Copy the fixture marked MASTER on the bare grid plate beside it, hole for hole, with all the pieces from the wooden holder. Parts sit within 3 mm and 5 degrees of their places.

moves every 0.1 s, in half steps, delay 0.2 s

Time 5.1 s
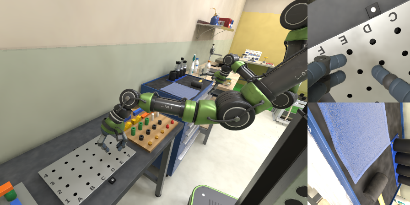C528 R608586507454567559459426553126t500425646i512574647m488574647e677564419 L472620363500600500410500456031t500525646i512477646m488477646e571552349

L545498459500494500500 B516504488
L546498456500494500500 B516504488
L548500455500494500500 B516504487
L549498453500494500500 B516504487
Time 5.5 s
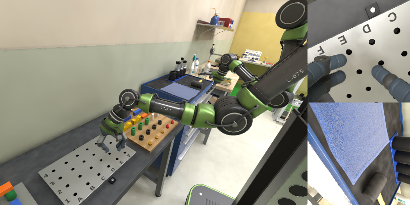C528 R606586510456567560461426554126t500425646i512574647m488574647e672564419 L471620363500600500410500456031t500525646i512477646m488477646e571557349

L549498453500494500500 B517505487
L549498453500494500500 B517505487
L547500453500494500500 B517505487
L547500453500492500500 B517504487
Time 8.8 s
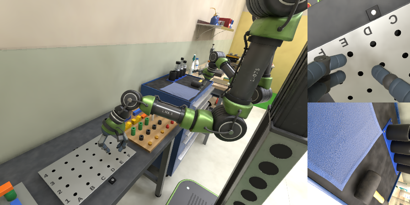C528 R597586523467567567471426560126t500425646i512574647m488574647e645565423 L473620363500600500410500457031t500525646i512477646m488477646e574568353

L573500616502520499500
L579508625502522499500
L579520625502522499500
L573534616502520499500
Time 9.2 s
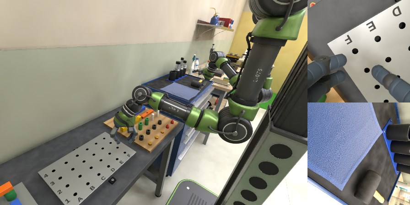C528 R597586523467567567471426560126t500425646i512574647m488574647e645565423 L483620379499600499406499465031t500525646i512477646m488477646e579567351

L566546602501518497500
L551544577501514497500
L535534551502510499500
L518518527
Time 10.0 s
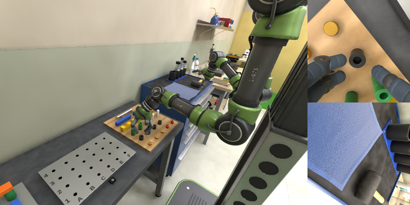C528 R597586523467567567471426560126t500425646i512574647m488574647e645565423 L499629406500600500402500481031t500525646i512477646m488477646e578567348

hold
hold
hold
L499500498
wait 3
L502510499
L502520499
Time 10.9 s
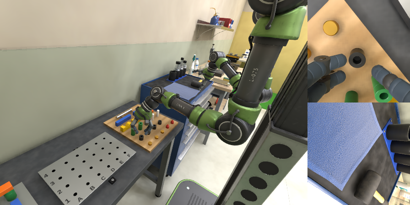C528 R597586523467567567471426560126t500425646i512574647m488574647e645565423 L499629406500600500402500481031t500525646i512477646m488477646e578567348

L501532497
L501538497
L501536497
L502530499500500500500
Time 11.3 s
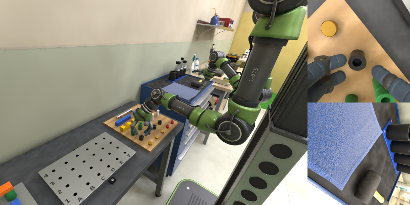C528 R597586523467567567471426560126t500425646i512574647m488574647e645565423 L499632406500600500402500481031t500525646i512477646m488477646e578567349

hold
L502508499
hold
hold
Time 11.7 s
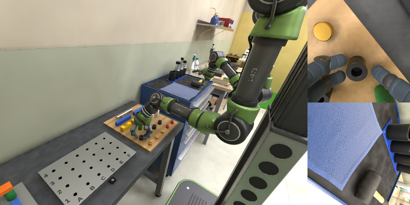C528 R597586523467567567471426560126t500425646i512574647m488574647e645565423 L499638406500600500402500481031t500525646i512477646m488477646e577567349

hold
Lt500495500i500504501m500504501
hold
Lt500495500i500505500m500505500
Lt500495500i500506500m500506500
Lt500495500i500506500m500506500
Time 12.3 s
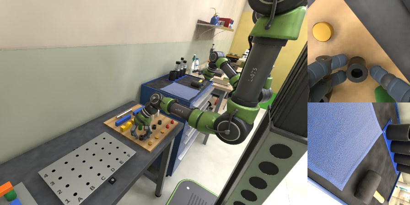C528 R597586523467567567471426560126t500425646i512574647m488574647e645565423 L499638406500600500402500481025t500521646i512479647m488479647e577567349

Lt500497500i500501500m500505500
Lt500497499i500502499m500502499
Lt500493497i500506498m500505498
Lt500489495i500509496m500508496
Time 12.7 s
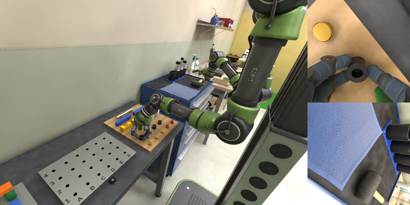C528 R597586523467567567471426560126t500425646i512574647m488574647e645565423 L499638406500600500402500481019t500518646i512482647m488483648e577567349

hold
Lt500489496i500509497m500509497
hold
hold
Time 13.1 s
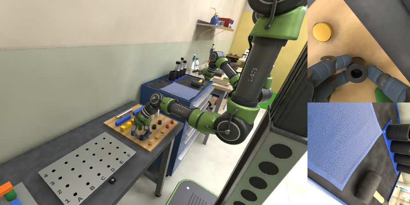C528 R597586523467567567471426560126t500425646i512574647m488574647e645565423 L499638406500600500402500481016t500517645i512483646m488483646e577567349

L502486499t500490497
L502474499
L502456499
L499446498
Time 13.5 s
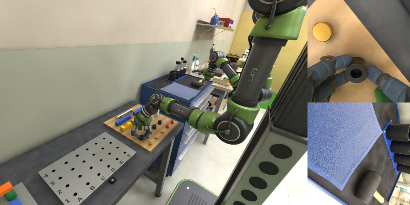C528 R597586523467567567471426560126t500425646i512574647m488574647e645565423 L499638406500600500402500481016t500516645i512483647m488483647e577567349

L490450491500498500500
L477464483500494500500
L454482466499486498500
L429492451499478498500
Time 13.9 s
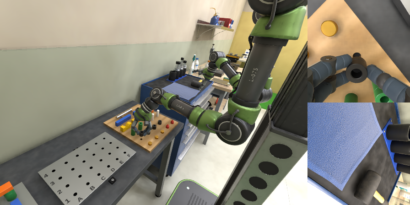C528 R597586523467567567471426560126t500425646i512574647m488574647e645565423 L499630405500600500402500481016t500516645i512483647m488483647e578567349

L406496434499472498500
L391498422500468500500
L383498416500466500500
L381498415500466500500
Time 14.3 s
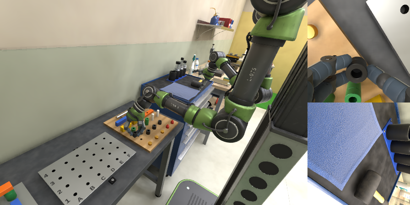C528 R597586523467567567471426560126t500425646i512574647m488574647e645565423 L488628398501600500404501470016t500516645i512483647m488483647e574568353

L378498414500466500500
L381498415500466500500
L389496421500468500500
L403496431500470500500
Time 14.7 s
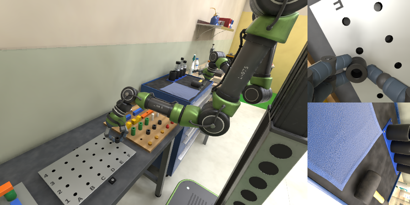C528 R597586523467567567471426560126t500425646i512574647m488574647e645565423 L468628384502600501412502452016t500516645i512483647m488483647e561567358

L428496447500478500500
L453498464498486501500
L476498481498492501500
hold
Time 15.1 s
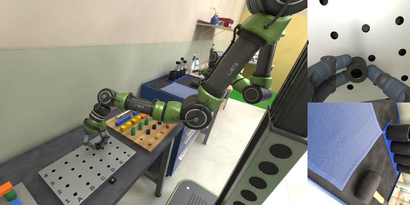C528 R597586523467567567471426560126t500425646i512574647m488574647e645565423 L450628372503600502422504437016t500516645i512483647m488483647e546563361

hold
hold
hold
hold
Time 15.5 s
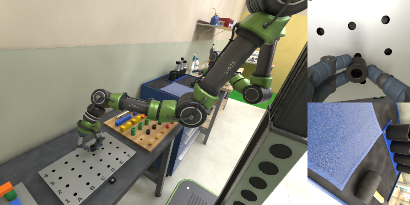C528 R597586523467567567471426560126t500425646i512574647m488574647e645564423 L447628370503600501424503435016t500516645i512483647m488483647e542562361

L502504499
L502512499
L502518499
L502520499
L504518501
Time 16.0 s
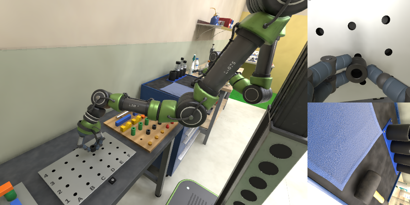C528 R597586523467567567471426560126t500425646i512574647m488574647e645565423 L447629370503600501424503435016t500516645i512483647m488483647e542562361

L504518501
L502516499
L502516499
L502514499
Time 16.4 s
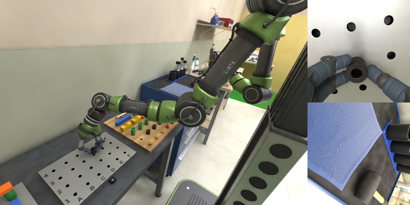C528 R597586523467567567471426560126t500425646i512574647m488574647e645565423 L447633370503600501424503435016t500516645i512483647m488483647e542562361

L502512499
L502508499
hold
hold
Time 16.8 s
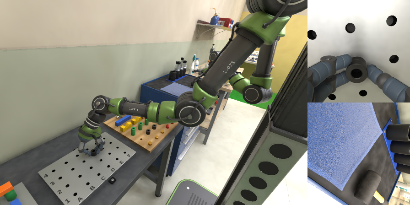C528 R597586523467567567471426560126t500425646i512574647m488574647e645565423 L447636370503600501424503435016t500516645i512483647m488483647e541562361

Lt500493498i500507498m500507498
L502498499t500498499i500502499m500503499
L502496499t500501500i500499500m500499500
L502494499t500502500i500498500m500498500
L502486499t500503500i500497500m500497500
L504476501t500504500i500496500m500496500
L515462505501504502500t500504500i500496500m500496500
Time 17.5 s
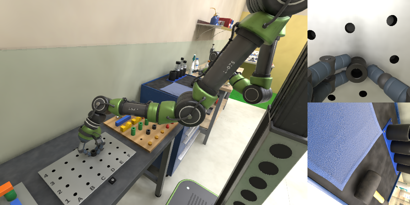C528 R597586523467567567471426560126t500425646i512574647m488574647e645565423 L447636370503600501424503435020t500518645i512482647m488482647e541562361

L532456512500508500500t500503500i500498500
L562464525500516500500
L592478537500524500500
L620492551501532502500
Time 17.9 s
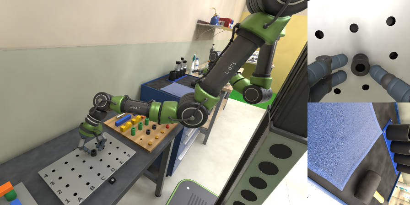C528 R597586523467567567471426560126t500425646i512574647m488574647e645565423 L449631371502600501423503436028t500523645i512478647m488478647e544563361

L640496558501538502500
L649500561499540503500
L652500563500540500500
L652500563500540500500
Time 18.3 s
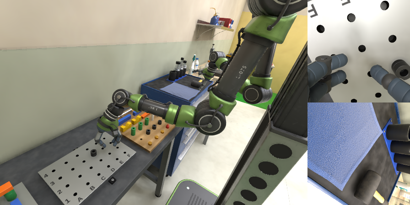C528 R597586523467567567471426560126t500425646i512574647m488574647e645565423 L467628378501600501413502450029t500523645i512478647m488477647e562567357

L650502563500540500500
L640506558501538502500
L624512551503534501500
L594514537502526499500
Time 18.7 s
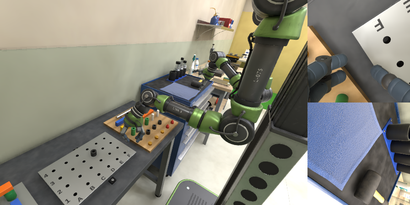C528 R597586523467567567471426560126t500425646i512574647m488574647e645565423 L493628389500600499404500472029t500523645i512478647m488477647e582567348

L564512524502518499500
L533508514
L515506507
L505502502
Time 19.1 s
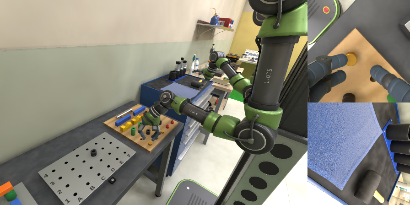C528 R597586523467567567471426560126t500425646i512574647m488574647e645565423 L510630396499600499401499489029t500523645i512478647m488477647e588565338

hold
hold
L500510500
L500522500
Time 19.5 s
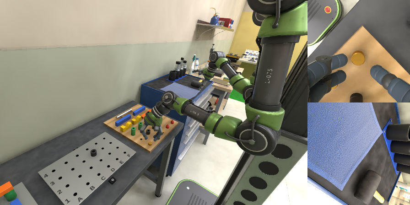C528 R597586523467567567471426560126t500425646i512574647m488574647e645565423 L512630397500600500400500490029t500523645i512478647m488477647e589565336

L500534500
L500540500
L500538500
L499530498
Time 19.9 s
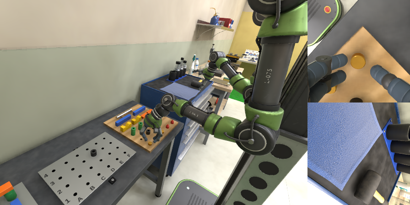C528 R597586523467567567471426560126t500425646i512574647m488574647e645565423 L512634397500600500400500490029t500523645i512478647m488477647e588565337

L501518497500500500500
hold
L502502499
hold
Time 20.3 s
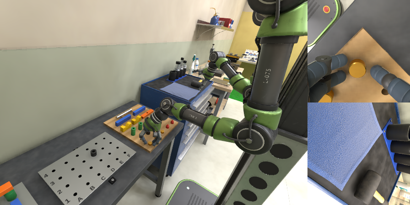C528 R597586523467567567471426560126t500425646i512574647m488574647e645565423 L512639397500600500400500490029t500523645i512478647m488477647e588565338

Li500499500
hold
Lt500495500i500505500m500505500
hold
Lt500495500
Lt500495500i500505500m500505500
Lt500495500i500505500m500505500
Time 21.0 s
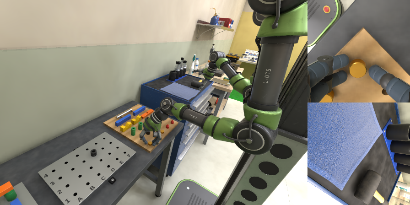C528 R597586523467567567471426560126t500425646i512574647m488574647e645565423 L512639397500600500401500490023t500520645i512481647m488480647e587565338

Lt500495500i500505500m500505500
Lt500501500i500501500m500505500
Lt500498499i500502499m500501499
Lt500494497i500504498m500503498
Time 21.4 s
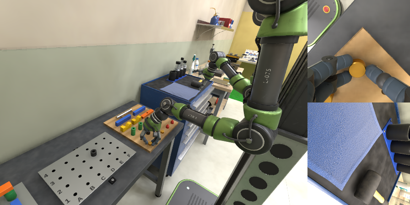C528 R597586523467567567471426560126t500425646i512574647m488574647e645565423 L512639397500600500401500490015t500517646i512484647m488486647e587565338

Lt500490497i500507498m500505498
Lt500489496i500508497m500507497
Lm500507498
hold
hold
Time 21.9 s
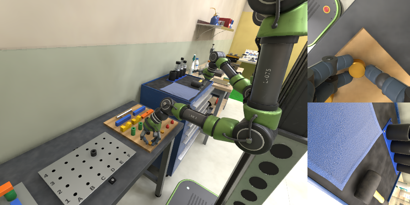C528 R597586523467567567471426560126t500425646i512574647m488574647e645565423 L512639397500600500401500490013t500515645i512485646m488486646e587565338

L501490497
L499476498
L500450500
L499430498
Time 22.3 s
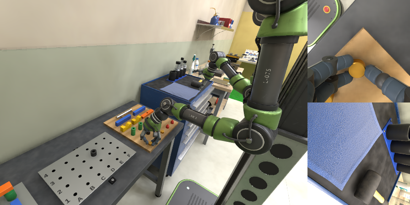C528 R597586523467567567471426560126t500425646i512574647m488574647e645565423 L512639397500600500400500490013t500515645i512485646m488486646e588565338

L489424493500496500500
L474432486500492500500
L442454474499484498500
L412476461499476498500
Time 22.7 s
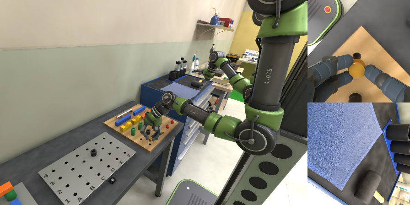C528 R597586523467567567471426560126t500425646i512574647m488574647e645565423 L511628397500600500401500489013t500515645i512485646m488486646e589565338

L382492449499468498500
L362498441499464498500
L352498436500460500500
L349498435500460500500
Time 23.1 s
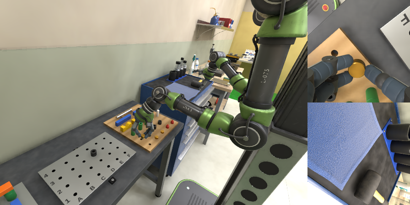C528 R597586523467567567471426560126t500425646i512574647m488574647e645565423 L498623392501600500403501477013t500515645i512485646m488486646e585566345

L349498433500458500500
L351498434500460500500
L361498439500462500500
L379496446500466500500
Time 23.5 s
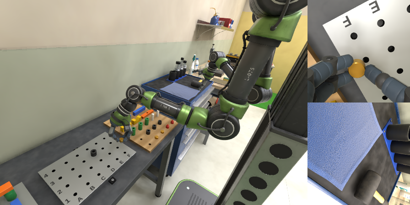C528 R597586523467567567471426560126t500425646i512574647m488574647e645565423 L473624381502600501411503455013t500515645i512485646m488486646e567567356

L409496458500474500500
L439496471498482501500
L469498485
L489498493499496503500
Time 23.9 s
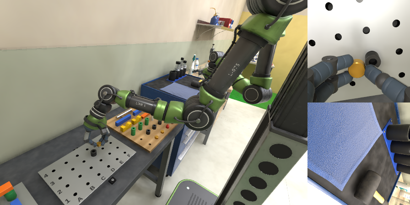C528 R597586523467567567471426560126t500425646i512574647m488574647e645565423 L451623372503600503422504438013t500515645i512485646m488486646e547564360

L499498498
hold
hold
hold
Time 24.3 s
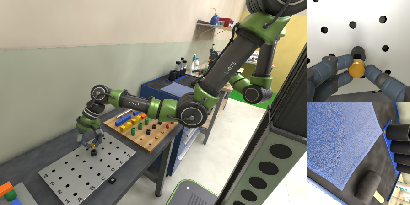C528 R597586523467567567471426560126t500425646i512574647m488574647e645564423 L447623370502600502424503435013t500515645i512485646m488486646e543562361

hold
L503504501
L504512501
L504518501
L503520501
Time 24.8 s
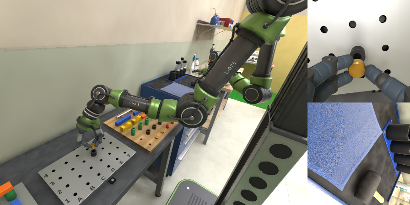C528 R597586523467567567471426560126t500425646i512574647m488574647e645565423 L447624370502600502424503435013t500515645i512485646m488486646e543562361

L503520501
L502518499t500492497m500508497
L502516499
L502516499
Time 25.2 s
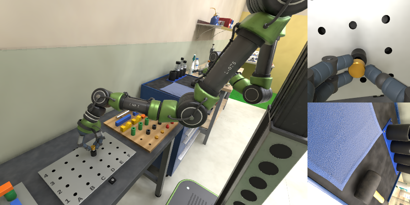C528 R597586523467567567471426560126t500425646i512574647m488574647e645565423 L447628370502600502424503435013t500515645i512485646m488486646e543562361

L502514499
L502512499
L502508499
hold
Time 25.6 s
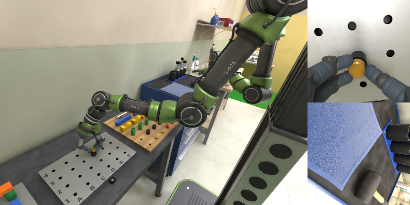C528 R597586523467567567471426560126t500425646i512574647m488574647e645565423 L447631370502600502424503435012t500515645i512485646m488486646e542562361

hold
Lt500494498i500506498m500506498
L502498499t500498499i500502499m500502499
L502496499t500501500i500499500m500499500
L502494499t500502500i500498500m500498500
L502486499t500503500i500497500m500497500
L503478501t500504500i500496500m500496500
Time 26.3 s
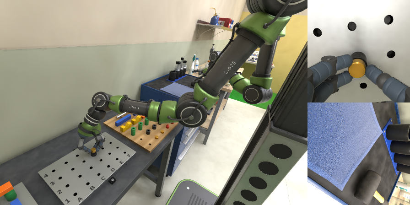C528 R597586523467567567471426560126t500425646i512574647m488574647e645565423 L447631370502600502424503435015t500517645i512484646m488485646e542562361

L510470509500502500500t500507500i500493500m500492500
L520466520500506500500i500495500
L539474543500514500500
L558486566500520500500
